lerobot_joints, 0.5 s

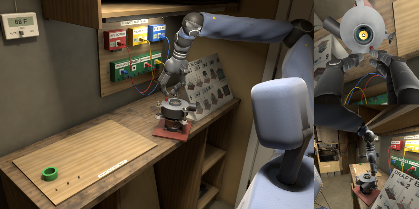R joints 158 45 -133 110 -79 35 82, 677 -351 181, 22 1 -98, 45 89 11, 15, tips 0 -20 176, 15 17 177, -15 18 178. Torso joints 359. Base. Camera -30 583 654, 58 -70 -42, -76 -65 4
{"j1.pos": 158.5, "j2.pos": 44.7, "j3.pos": -132.8, "j4.pos": 109.8, "j5.pos": -78.7, "j6.pos": 34.9, "j7.pos": 81.8, "grip.pos": 10, "thumb_x.pos": 0.0, "thumb_y.pos": -19.8, "thumb_z.pos": 176.3, "index_x.pos": 15.2, "index_y.pos": 16.9, "index_z.pos": 176.5, "middle_x.pos": -15.2, "middle_y.pos": 18.0, "middle_z.pos": 177.9, "t1.pos": 358.6, "forward.pos": 0.0, "left.pos": 0.0, "turn_left.pos": 0.0}

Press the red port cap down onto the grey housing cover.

{"j1.pos": 157.3, "j2.pos": 45.2, "j3.pos": -132.7, "j4.pos": 110.9, "j5.pos": -78.0, "j6.pos": 33.4, "j7.pos": 82.8, "grip.pos": 11, "thumb_x.pos": 0.0, "thumb_y.pos": -19.8, "thumb_z.pos": 176.2, "index_x.pos": 15.2, "index_y.pos": 19.7, "index_z.pos": 178.9, "middle_x.pos": -15.2, "middle_y.pos": 18.2, "middle_z.pos": 177.9, "t1.pos": 357.7, "forward.pos": 0.0, "left.pos": 0.0, "turn_left.pos": 0.0}
